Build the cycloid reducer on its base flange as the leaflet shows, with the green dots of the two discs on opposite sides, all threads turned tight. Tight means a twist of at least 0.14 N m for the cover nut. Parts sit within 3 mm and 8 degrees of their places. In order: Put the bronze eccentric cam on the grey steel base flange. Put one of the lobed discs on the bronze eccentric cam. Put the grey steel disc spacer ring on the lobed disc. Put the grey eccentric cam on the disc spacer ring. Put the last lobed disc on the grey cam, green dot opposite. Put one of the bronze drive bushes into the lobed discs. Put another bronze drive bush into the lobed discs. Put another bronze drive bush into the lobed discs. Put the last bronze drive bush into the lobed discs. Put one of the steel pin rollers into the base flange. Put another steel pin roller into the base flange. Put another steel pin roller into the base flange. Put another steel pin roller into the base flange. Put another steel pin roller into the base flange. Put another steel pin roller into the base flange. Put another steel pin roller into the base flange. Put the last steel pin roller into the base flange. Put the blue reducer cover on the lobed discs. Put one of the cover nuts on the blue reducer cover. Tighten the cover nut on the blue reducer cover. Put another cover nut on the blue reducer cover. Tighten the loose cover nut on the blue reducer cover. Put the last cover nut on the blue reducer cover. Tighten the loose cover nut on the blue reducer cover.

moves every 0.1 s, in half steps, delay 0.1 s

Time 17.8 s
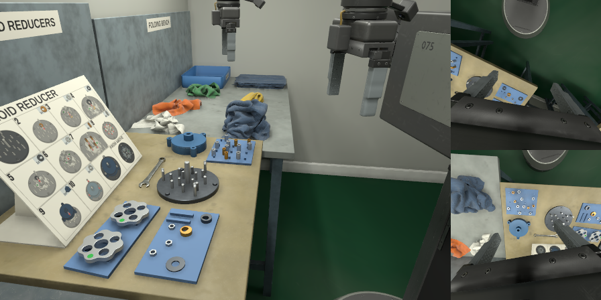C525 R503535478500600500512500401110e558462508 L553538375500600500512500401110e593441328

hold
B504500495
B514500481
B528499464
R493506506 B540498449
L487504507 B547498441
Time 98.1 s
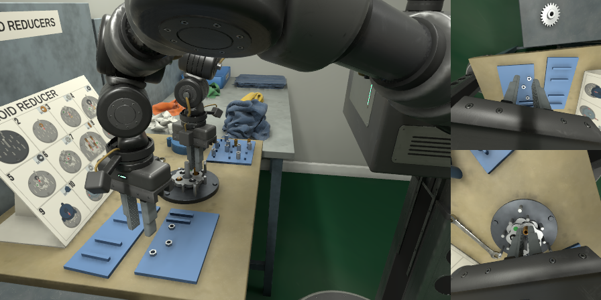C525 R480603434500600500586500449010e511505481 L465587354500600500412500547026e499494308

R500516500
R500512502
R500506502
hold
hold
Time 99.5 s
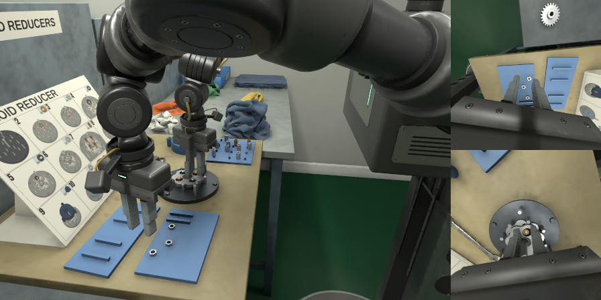C525 R480606435500600500586500449020e511507480 L465587354500600500412500547026e499494308

R500496500
R500488500
R506474509500500500504
R516458527
R528454556
R542462587e522458589
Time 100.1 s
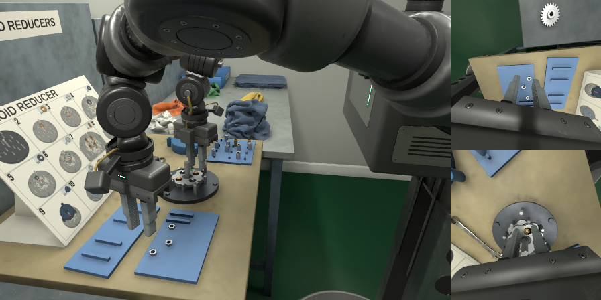C525 R482601437500600500586500449024e512503484 L465587354500600500412500547026e499494308

R555476607e530466608
R559490617e536478617
R561504618e542492614
R559510619
R558516615
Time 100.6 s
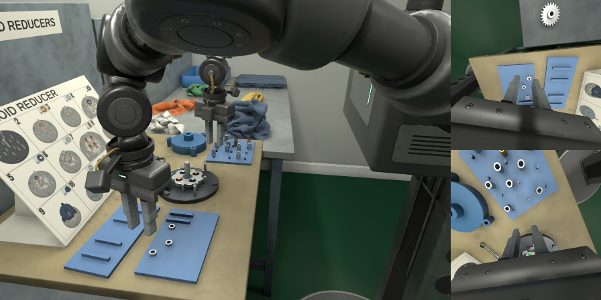C525 R495596463499600500586500449024e520496511 L465587354500600500412500547026e499494308

R558522615
R554526605e555514589
R544526587
R528520558
R513510524
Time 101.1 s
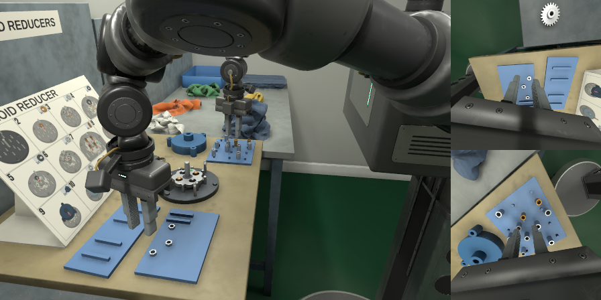C525 R508601489500600500586500449024e534499535 L465587354500600500412500547026e499494308

hold
hold
hold
hold
hold
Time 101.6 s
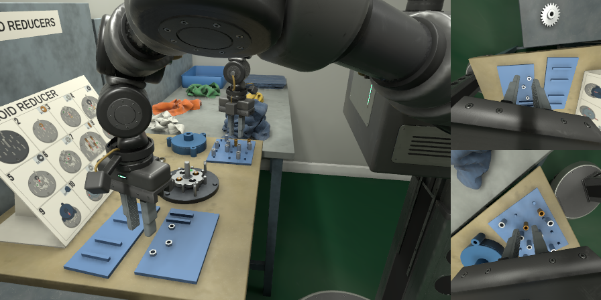C525 R510602492500600500586500449024e536500538 L465587354500600500412500547026e499494308

R500508500
R500516500500500500497
R500518500
R498514500
R500512500
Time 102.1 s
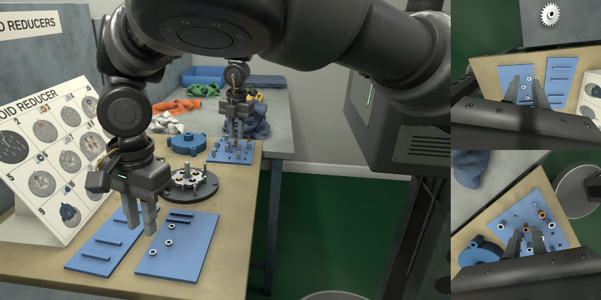C525 R510605493500600500586500449021e535502538 L465587354500600500412500547026e499494308

R500508500
R500504500
R500502500
R500500500500500500488
hold
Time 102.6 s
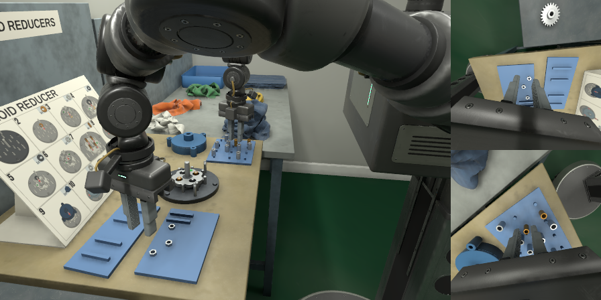C525 R510607493500600500586500449021e534504538 L465587354500600500412500547026e499494308

hold
hold
hold
R502504500
R502506500
R500506500
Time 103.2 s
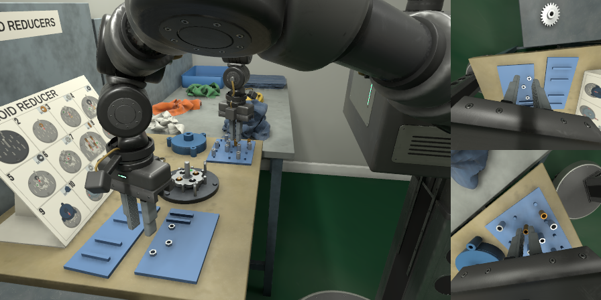C525 R510607492500600500586500449011e534504538 L465587354500600500412500547026e499494308

hold
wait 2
R500496502
R500486502
R500470500
R497458495500498500494
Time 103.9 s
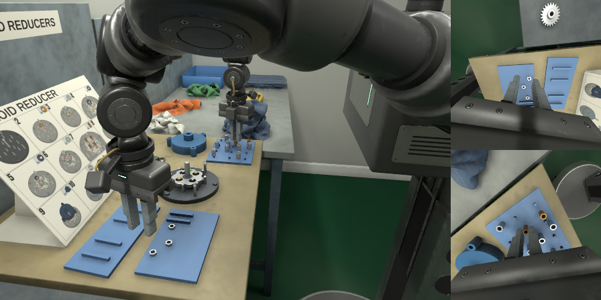C525 R510606493500600500586500449011e535503538 L465587354500600500412500547026e499494308

R482446473500492500494
R465440448502482500494e475450448
R445452420502474500500e455458419
R432470400500468500500e443476401
R428488390500464500500e441492394
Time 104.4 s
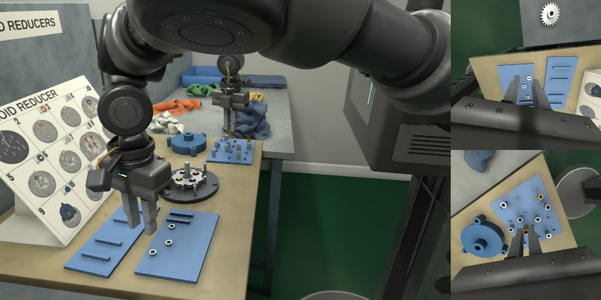C525 R503593483500600500591500459010e531494529 L465587354500600500412500547026e499494308

R426498391500460500500e445500391
R426506391500458500500e450508384
R426512391498460502500e455516383
R426520391498462502500e463522379
R430522396500466502500
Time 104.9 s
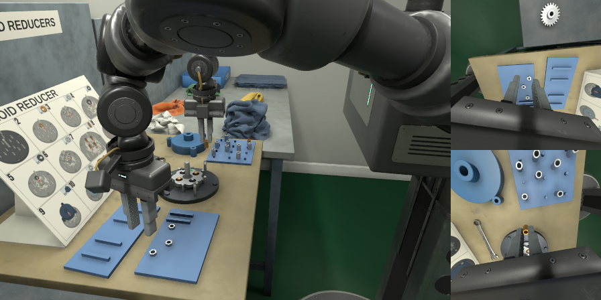C525 R485593456501600500600499491010e517495500 L465587354500600500412500547026e499494308

R441524414500476502500
R456522434498484502500
R475514466498492500500
R490506490
hold
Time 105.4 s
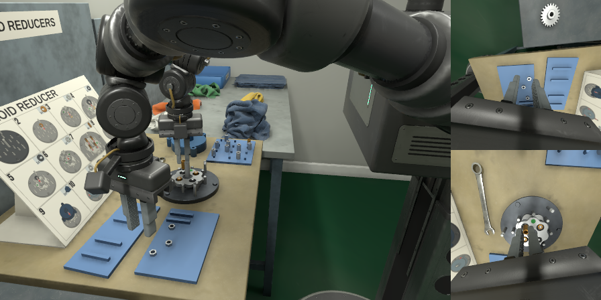C525 R471598436500600500599500511010e512502476 L465587354500600500412500547026e499494308

hold
hold
R502502500
R500504500
R500508502
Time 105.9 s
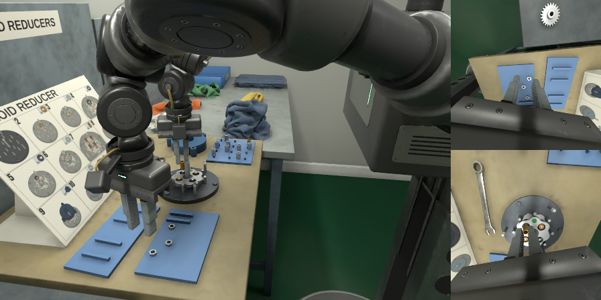C525 R471599436500600500599500511010e512502476 L465587354500600500412500547026e499494308

R500510502
R502512500
R500512500
R500514502
R500514502
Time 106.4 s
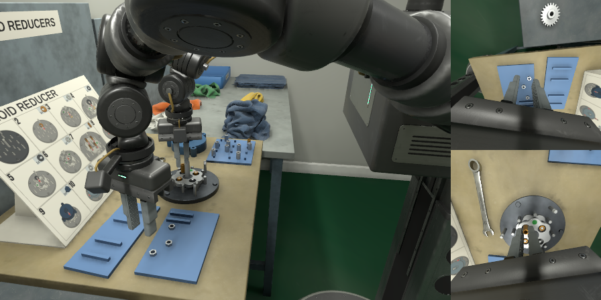C525 R471601436500600500599500511010e511504476 L465587354500600500412500547026e499494308

R500512502
R500512502
R500512502
R500516502
R500512502
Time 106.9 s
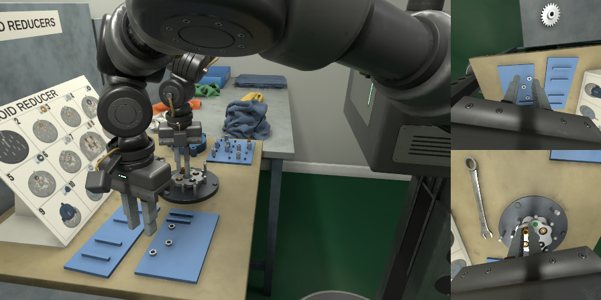C525 R471604436500600500599500511010e511506476 L465587354500600500412500547026e499494308

hold
R500500502
hold
hold
R500500502502500500510
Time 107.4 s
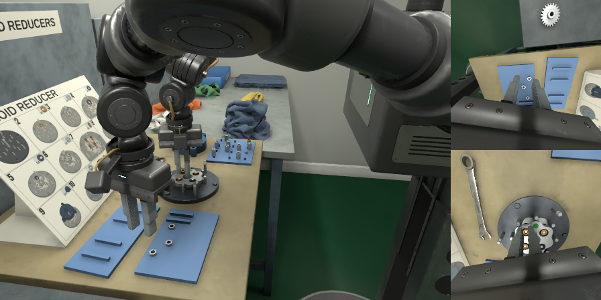C525 R471606436500600500599500511010e511507476 L465587354500600500412500547026e499494308

hold
hold
hold
R500496500
R500486500
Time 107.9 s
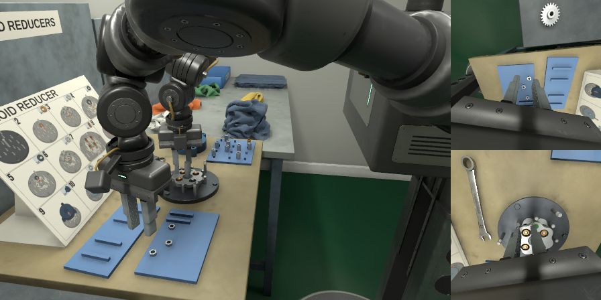C525 R471606436500600500599500511020e511507475 L465587354500600500412500547026e499494308

R502480512498500500504
R508476537
R522478567500500500500
R545482589e517464592
R567488597e526460607
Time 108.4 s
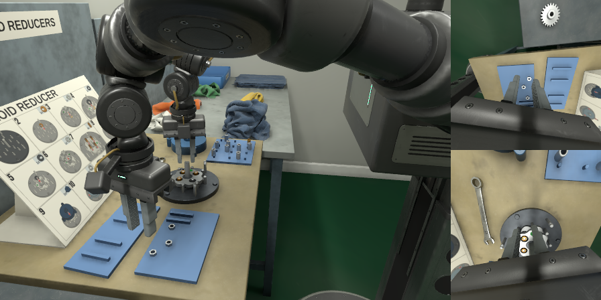C525 R474601445500600500599500511024e512503483 L465587354500600500412500547026e499494308

R579490596
R586494591
R588498590
R592502589
R591502585e550488594
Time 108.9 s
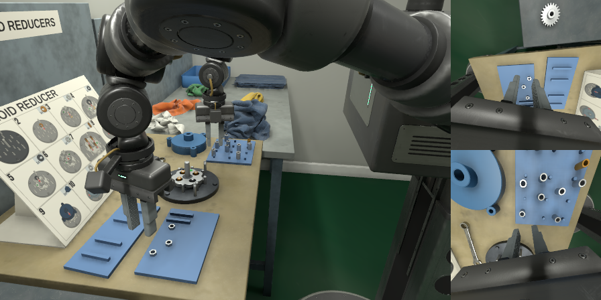C525 R495599469500600500599500511024e520496511 L465587354500600500412500547026e499494308

R591506583e553496591
R592508581e557520599
R585512576
R568514564
R545514542e534524548
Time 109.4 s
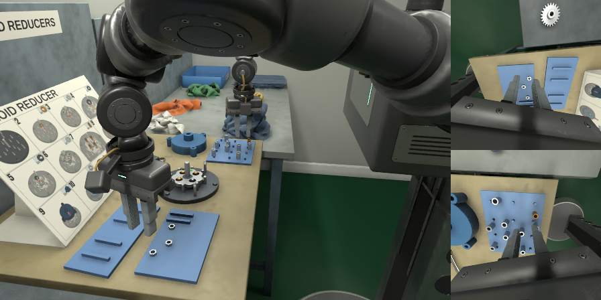C525 R517601489500600500599500511024e534498535 L465587354500600500412500547026e499494308

R520506518
R505502503
hold
hold
R500506500
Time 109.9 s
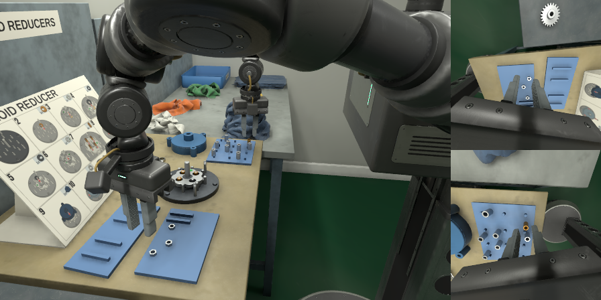C525 R521602493500600500599500512024e539501541 L465587354500600500412500547026e499494308

R500514500500500500497
R500518500
R500516500
R500512500
R500508500
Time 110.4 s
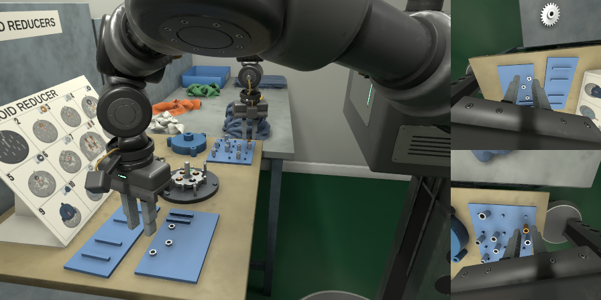C525 R521606493500600500599500511021e538503541 L465587354500600500412500547026e499494308

hold
R500502500
R500500500500500500488
hold
hold
hold
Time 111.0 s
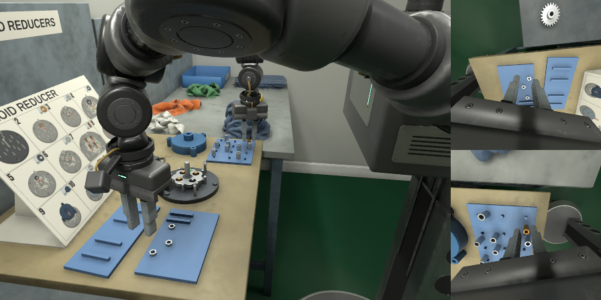C525 R521607493500600500599500512013e538504541 L465587354500600500412500547026e499494308

hold
R500504500
R500506500
R500508500
hold
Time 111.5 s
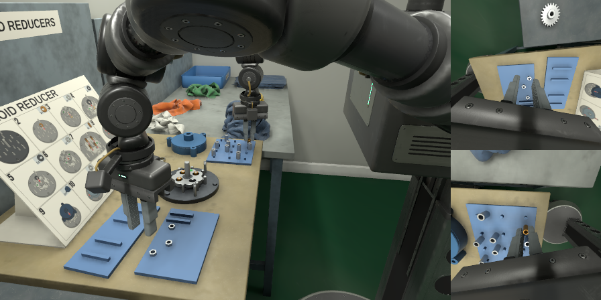C525 R521607493500600500599500512011e537504541 L465587354500600500412500547026e499494308

hold
hold
R500494500
R500484500
R500470498
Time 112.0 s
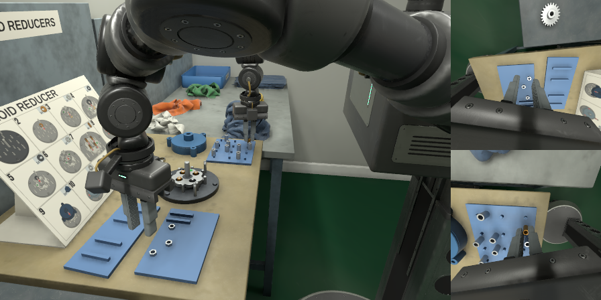C525 R521606493500600500599500511011e537504541 L465587354500600500412500547026e499494308

R499460494500500502494
R485454466500500502494
R468456435500500500494
R452466406e441466414
R444476389e436472397
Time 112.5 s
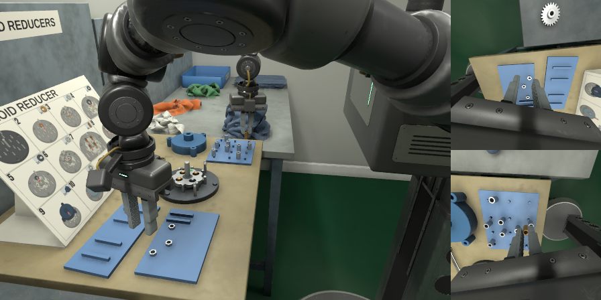C525 R517596484500600500599500511010e535497536 L465587354500600500412500547026e499494308

R444486385
R444492385
R442498385
R440502386e456506385
R438504386
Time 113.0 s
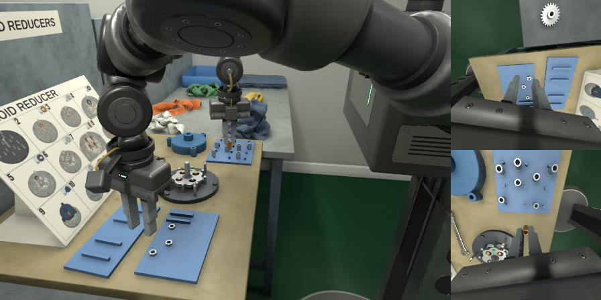C525 R502594455500600501599500512010e520495509 L465587354500600500412500547026e499494308

R436506387
R431512392
R427514403
R431518433
R441518463
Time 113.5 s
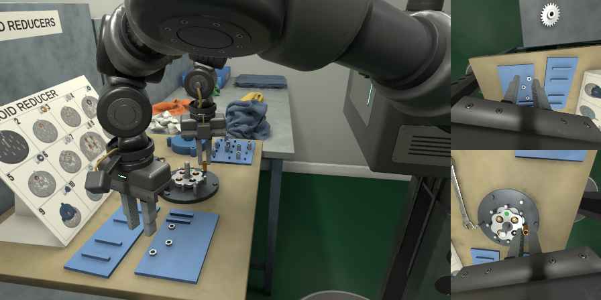C525 R485596428501600500599499512010e512499480 L465587354500600500412500547026e499494308

R463512489
hold
hold
hold
hold
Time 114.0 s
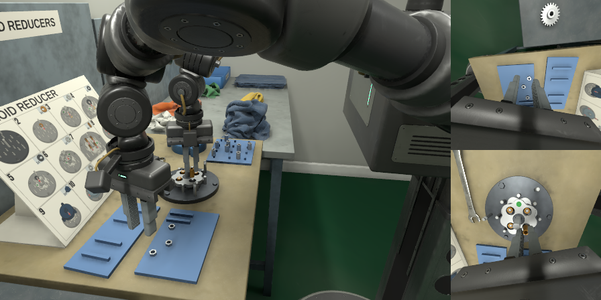C525 R479599425500600500599500511010e512503472 L465587354500600500412500547026e499494308

R500502500
R500506502
R502508502
R502510500
R502512500
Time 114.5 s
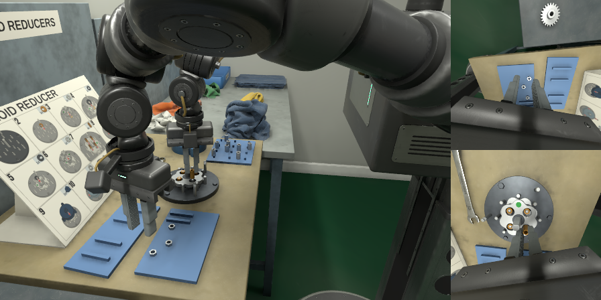C525 R479600426500600500599500512010e511504472 L465587354500600500412500547026e499494308

R500512500
R500512502
R500512502
R500512502
R500512502
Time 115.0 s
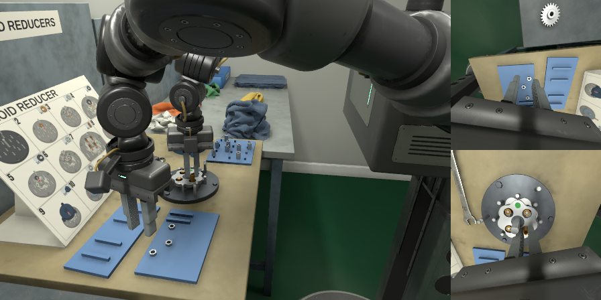C525 R479603425500600500599500512010e511506472 L465587354500600500412500547026e499494308

R500512502
R500512502e500500492
R500508502e501498494
hold
hold
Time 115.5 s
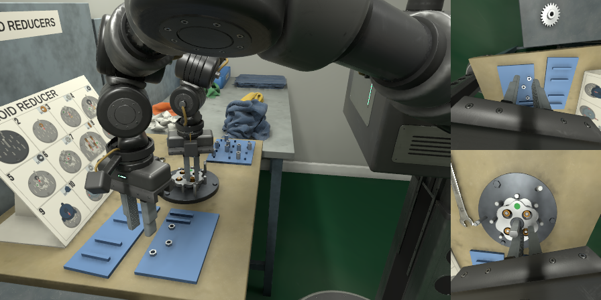C525 R479605425500600500599500512010e511507471 L465587354500600500412500547026e499494308

R500500502500500500510
hold
hold
hold
R500496500
R500488498
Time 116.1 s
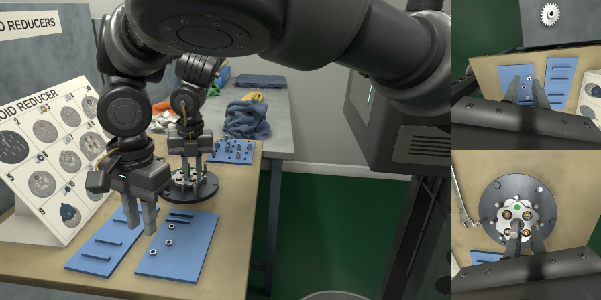C525 R479605426500600500599500512020e511507471 L465587354500600500412500547026e499494308

R512478498500500500506
R534472497
R554472513
R561472547
R553476581
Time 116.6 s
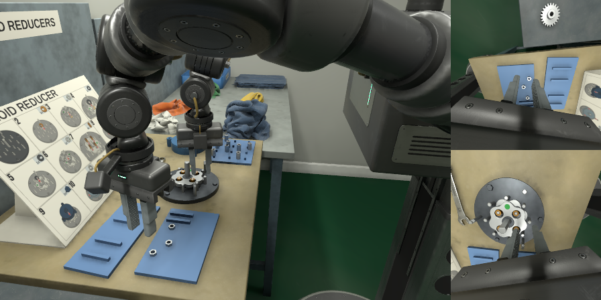C525 R486600427500600500599500512026e512503475 L465587354500600500412500547026e499494308

R535486603
R517498611e519486600
R503506614e522492596
R497510615e525498591
R495516613e526506585
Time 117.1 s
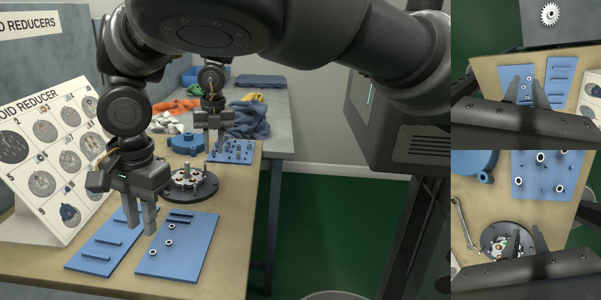C525 R492598453500600500599500512026e516498499 L465587354500600500412500547026e499494308

R494518601
R496520580
R499516553
R501508522
hold
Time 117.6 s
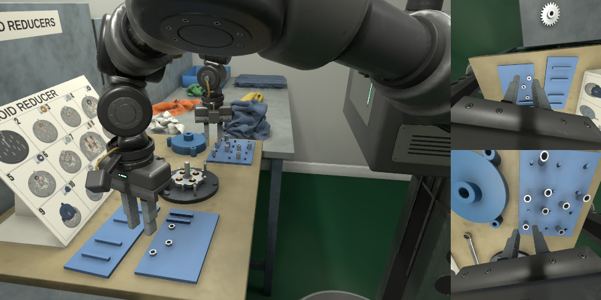C525 R491602474500600500599500512026e521501517 L465587354500600500412500547026e499494308

R500500498
hold
hold
R500506500
R500514498500500500497
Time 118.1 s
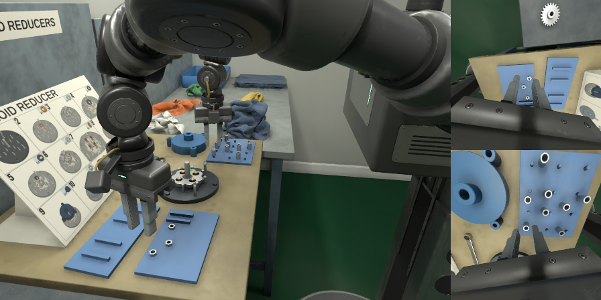C525 R491602474500600500599500512026e521501517 L465587354500600500412500547026e499494308

R500518498
R500516500
R500512500
R502508500
R500504500
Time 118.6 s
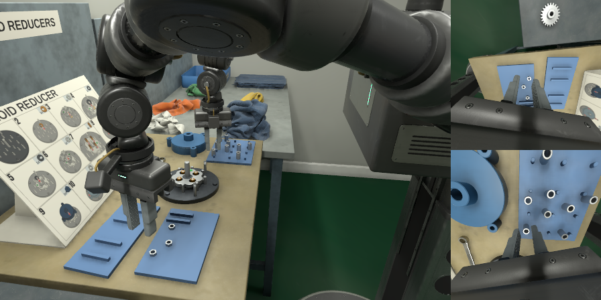C525 R491606473500600500599500512023e520504517 L465587354500600500412500547026e499494308

R500502500
hold
R500500500500500500488
hold
hold
hold
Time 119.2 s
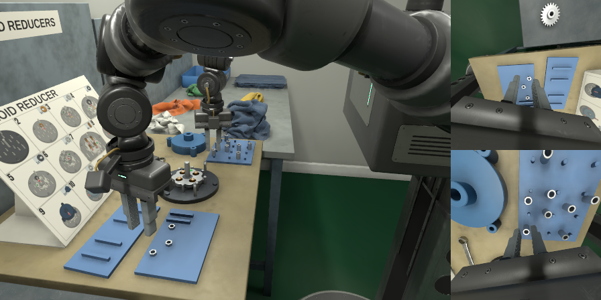C525 R491607474500600500599500512014e520504517 L465587354500600500412500547026e499494308

hold
R500502500
R500506500
hold
hold
hold
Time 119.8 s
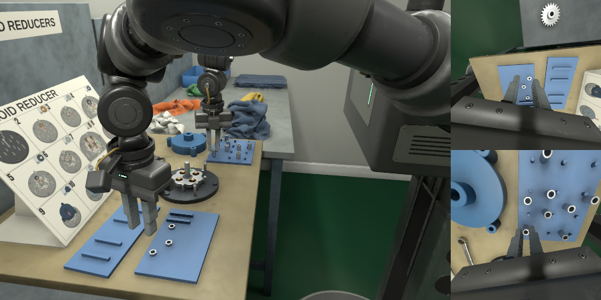C525 R491607473500600500599500512013e520504517 L465587354500600500412500547026e499494308

R500490500
R497476496500500500493
R492462483500500500493
R484456462500500500493e492468463
R470458433e483470438
R459468408e474482415
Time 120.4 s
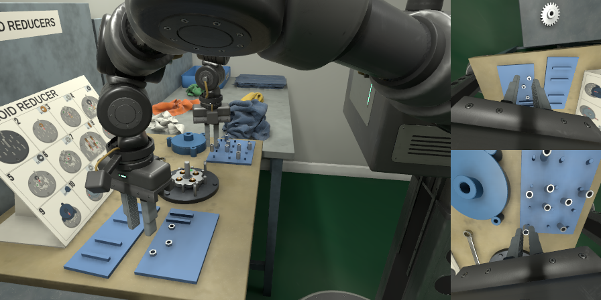C525 R490601470500600500599500512012e520500514 L465587354500600500412500547026e499494308

R454484397
R452496397
R462508414
R473514440
R486510470
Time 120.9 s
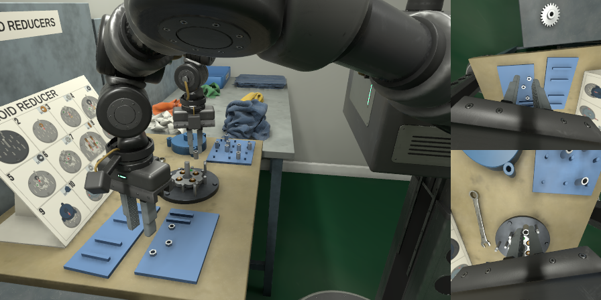C525 R479597446501600500599499512012e513500490 L465587354500600500412500547026e499494308

R496504491
hold
hold
hold
R500502500
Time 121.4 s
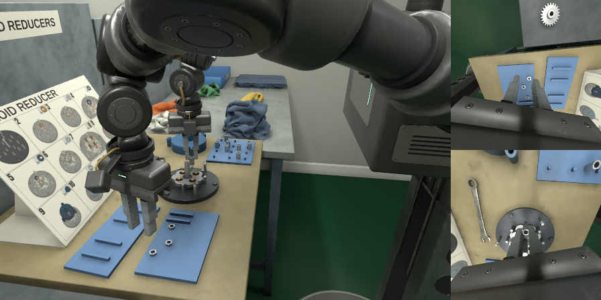C525 R477598442500600500599500512012e512502486 L465587354500600500412500547026e499494308

R500506500
R500510502
R500510502
R500510502
R500512500
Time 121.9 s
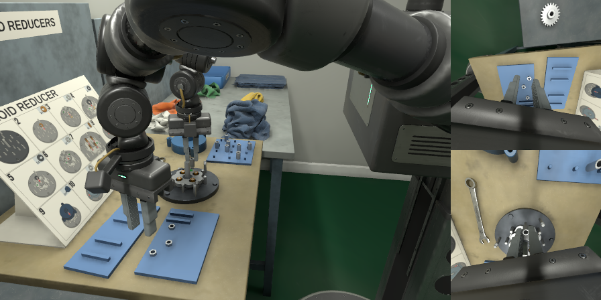C525 R477600443500600500599500512012e512503486 L465587354500600500412500547026e499494308

R500514500
R500512500
R500512500
R500512500
R500512500
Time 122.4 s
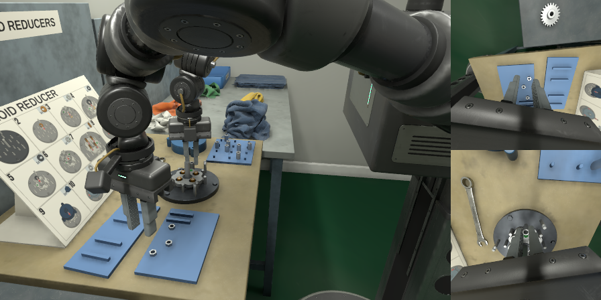C525 R477603442500600500599500512012e511505486 L465587354500600500412500547026e499494308

R500514502
R500510502
hold
hold
R500500502500500500510
hold
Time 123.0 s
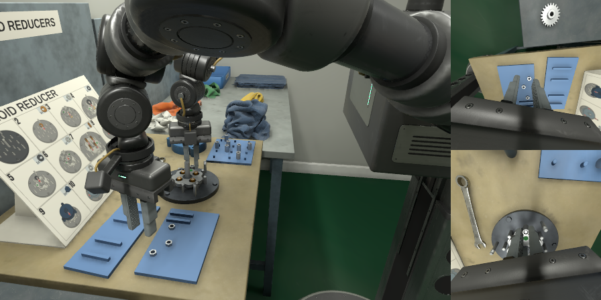C525 R477605442500600500599500512012e511507486 L465587354500600500412500547026e499494308

hold
hold
R500498500
R500490498
R501482504500500500504
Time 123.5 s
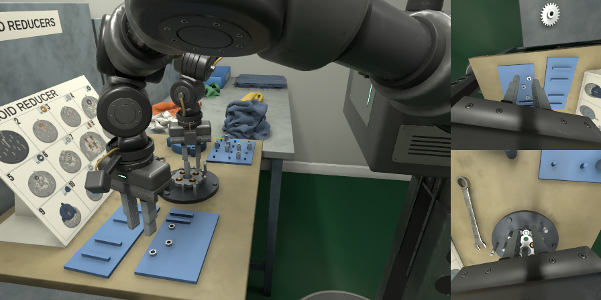C525 R477606443500600500599500512022e511507486 L465587354500600500412500547026e499494308

R503476526e508472521
R509476553e514468546
R532478577e520472578
R559484586500500500500e528474598
R579492584
